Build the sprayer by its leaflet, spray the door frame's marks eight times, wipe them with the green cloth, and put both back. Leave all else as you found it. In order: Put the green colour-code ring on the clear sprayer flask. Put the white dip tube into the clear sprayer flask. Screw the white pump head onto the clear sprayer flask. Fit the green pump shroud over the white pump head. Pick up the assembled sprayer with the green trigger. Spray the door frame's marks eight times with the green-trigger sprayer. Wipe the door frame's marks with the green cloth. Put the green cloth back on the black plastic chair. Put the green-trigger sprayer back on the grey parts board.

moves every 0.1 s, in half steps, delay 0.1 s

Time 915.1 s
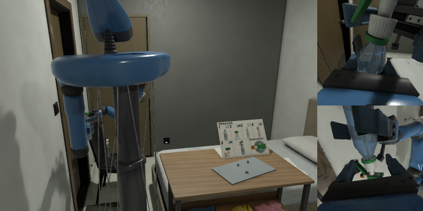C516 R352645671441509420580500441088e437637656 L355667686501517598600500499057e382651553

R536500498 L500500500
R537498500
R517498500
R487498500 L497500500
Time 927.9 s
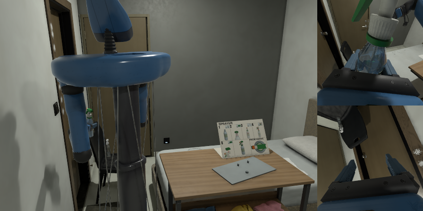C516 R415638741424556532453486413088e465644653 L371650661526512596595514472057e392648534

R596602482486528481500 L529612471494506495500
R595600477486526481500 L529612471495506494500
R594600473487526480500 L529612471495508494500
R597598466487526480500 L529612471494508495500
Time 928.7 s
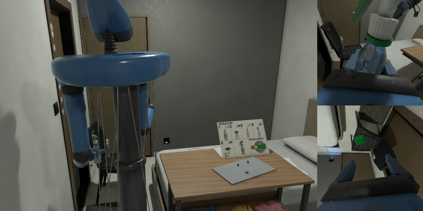C516 R457682729459582541420489441088e469650628 L383699648537516592593503462057e392648533

R588580440485522479500 L512546489
R582576439486520481500 L505522494
R576568441487518482500 L503506498
R557548456489514486500
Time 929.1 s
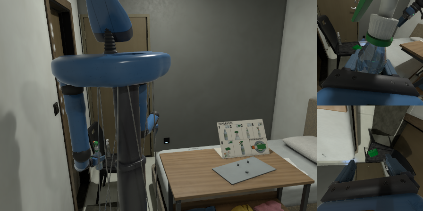C516 R476700716478591536410496456088e467651618 L386711645540517590592500460057e390649537

R536530471493510490500
R519514489496506495500
R505506496
hold
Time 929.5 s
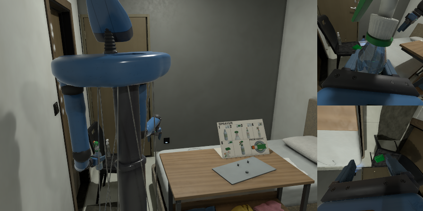C516 R485708708488594532407500464088e466651614 L386711645540517590592501460057e390649537

R500500500
hold
hold
hold
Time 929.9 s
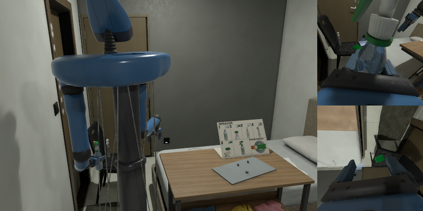C516 R485708708488594532407500464088e466651615 L386711645540518590592501460057e390649537

hold
L500500500
R501498502
hold
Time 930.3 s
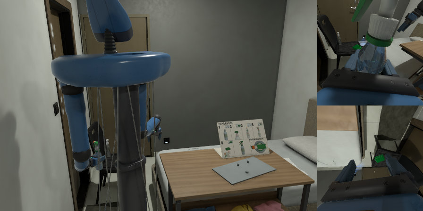C516 R485708709488594532407500464088e466651615 L386711645540518590592501460057e390649537

hold
hold
B501499501
B504497502
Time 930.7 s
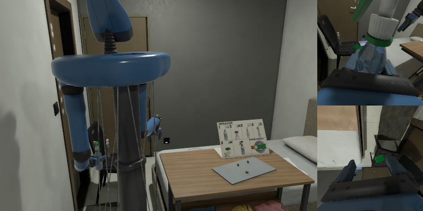C516 R486708709488594532407500464088e466651615 L386711645540518590592501460057e390649537

L500500503 B509494504
B514490507
B519487510
B523484512
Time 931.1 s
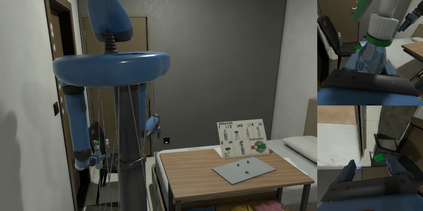C516 R483708715487594532407500462088e465651619 L385711650538517591592501461057e390649541

L500500503 B527481514
B531479516
B534477518
B536475519
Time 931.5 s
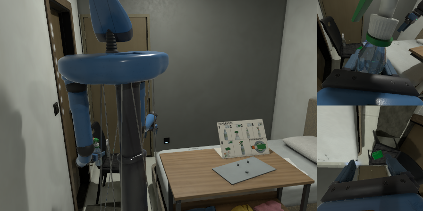C516 R475708732486594531409500458088e462651635 L380711663534517592594501465057e390649553

B539473520
B541472521
B542471522
B543471522
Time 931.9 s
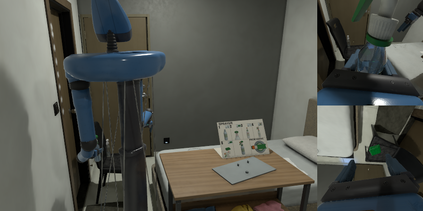C516 R463708755484594530412500452088e456651657 L373711680528518594596501471057e390649571

B544471522
B543471522
B542471522
B540472521
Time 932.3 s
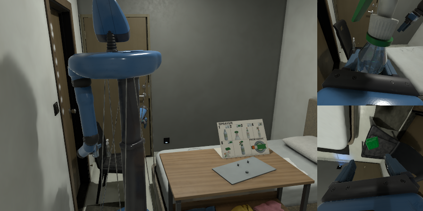C516 R451708777482594529415500447088e448651681 L365711696522518596597501477057e388649591

B538474520
B536476518
B533477517
B529479515
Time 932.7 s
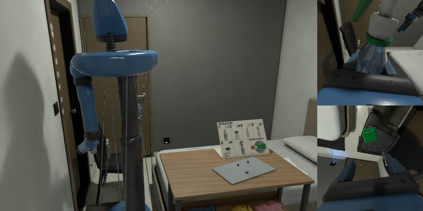C516 R435708800480594528419500442088e440651702 L354711714516518597599501484057e385649608

B526482513
B522485511
B517488509
B512491507
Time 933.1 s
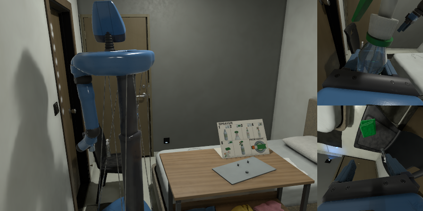C516 R425709813479594527421500438088e433651716 L348711724512518598599500488057e382649620

B507495504
hold
hold
hold
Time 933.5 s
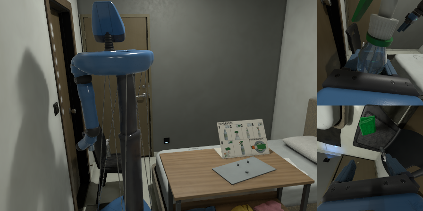C516 R422708816479594527422500438088e431651720 L346711726511518598599500489057e382649624

hold
hold
hold
R500502500 L500502500
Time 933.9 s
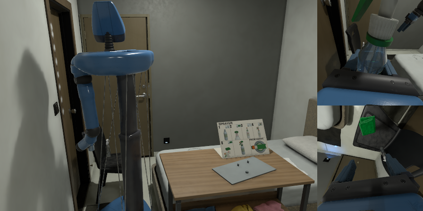C516 R422708816479594527422500438088e431651720 L346711726511518598599501489057e382649624

R500508500e500508500 L500506500e500508500
R502516499e500518500 L502514499e502518499
R502524499e500528500 L502524499e502528499
R500532500e500534500 L500534500e502534499
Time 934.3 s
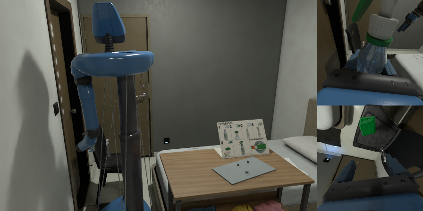C516 R423711816479594527422500438088e431653720 L347714726511518598599501489057e382651624

R498540501e500540500 L498542501e498540501
R498548501e500542500 L500548500e498542504
R500552500e500542500 L500550500e496542505
R502544499e500540500 L500544500e498542501
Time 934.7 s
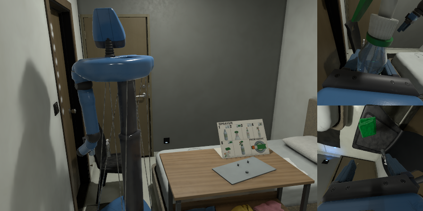C516 R422721816479594527422500438088e431661720 L346724726511518598599501489057e381660624

R502538499e500540500 L500538500e502540499
R500538500e500540500 L502538499e502540499
R500542500e500540500 L500540500e500540500
R500540500e500540500 L500538500e502540499
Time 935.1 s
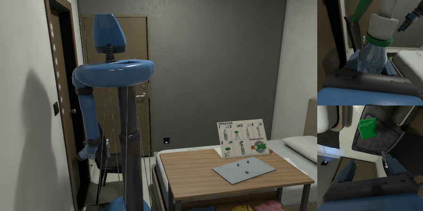C516 R422730816479594527422500438088e431670720 L347733726511518598599501489057e381669625

R500540500e500540500 L500538500e500540500
R500538500e500540500 L500540500e500540500
R500540500e500540500 L500540500e500540500
R500540500e500540500 L500538500e502540499
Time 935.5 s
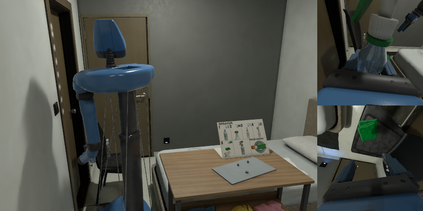C516 R422739816479594527422500438088e431679720 L346742726511517598599501489057e381678625

R500538500e500540500 L500538500e502540499
R500538500e500540500 L500540500e500540500
R500538500e500540500 L500538500e502540499
R502540499e500540500 L500540500e502540499
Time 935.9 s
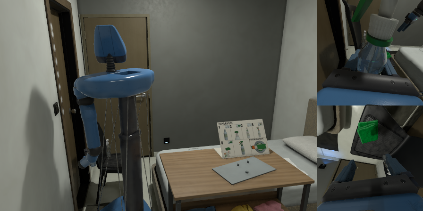C516 R422748816479594527422500438088e431688720 L346751726511518598599501489057e381687625

R502538499e500540500 L502538499e502540499
R500540500e500540500 L500538500e502540499
R500540500e500540500 L500538500e502540499
R500538500e500540500 L500538500e502540499
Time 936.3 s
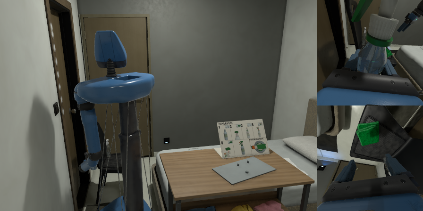C516 R423757816479594527422500438088e431697720 L346760726511518598599501489057e381695625

R500538500e500540500 L500540500e500540500
R500540500e500540500 L499540498e500540500
R500540500e500540500 L499540498e500540500
R500538500e500540500 L500538500e502540499
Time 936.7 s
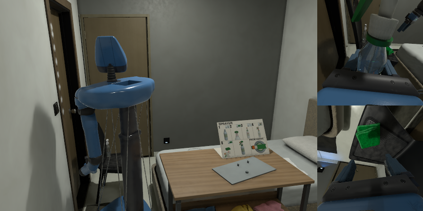C516 R423765816479594527422500438088e431706720 L346768726511517598599501489057e381704625

R500538500e500540500 L501538502e502540499
R500536500e500540500 L502534499e502540496
R500528500e500540500 L502528499e507538492
R500518500e500530500 L500518500e505528494
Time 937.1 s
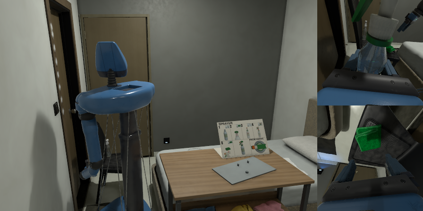C516 R422774816479594527422500438088e431714720 L346777726511517598599501489057e381713624

R500510500e500514500 L500510500e502514499
hold
hold
hold
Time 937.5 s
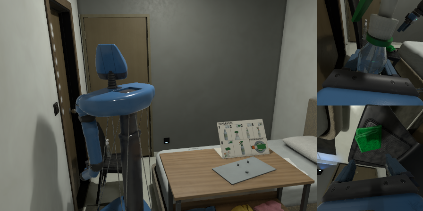C516 R422776816479594527422500438088e431718720 L346779726511517598599501489057e382717624

hold
R496536505500500500495
R491574512500502500500
R489598518
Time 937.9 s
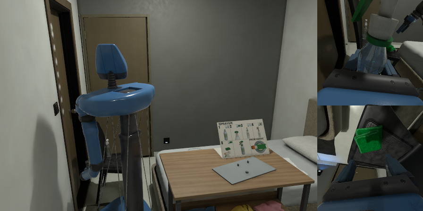C516 R422781817479594527422500438088e431718721 L346779726511517598599501489057e382717624

R488610521500504500495
R485614521
R486604518500502500495
R492576513
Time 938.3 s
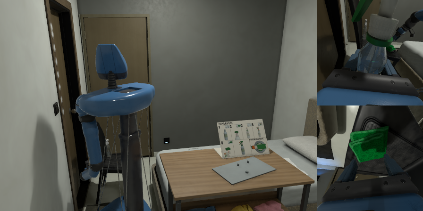C516 R419805821479594527420500439074e432718730 L346779726511518598599501489057e382717624

R496548508503502500496
R498524504
hold
hold
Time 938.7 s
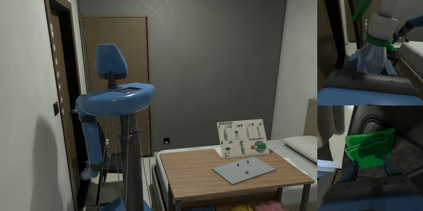C516 R418814823479594528420500440070e431717738 L346779726511518598599501489057e382717624

R500500500
hold
hold
R498502501
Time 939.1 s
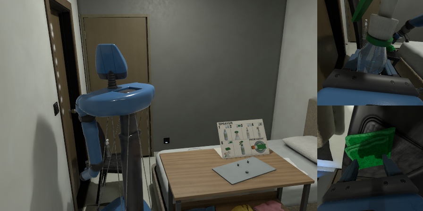C516 R418815823479594528420500440070e431717738 L346779726511518598599501489057e382717624

R495516506
R492532513497502500500
R493534510
R495526506500500500500
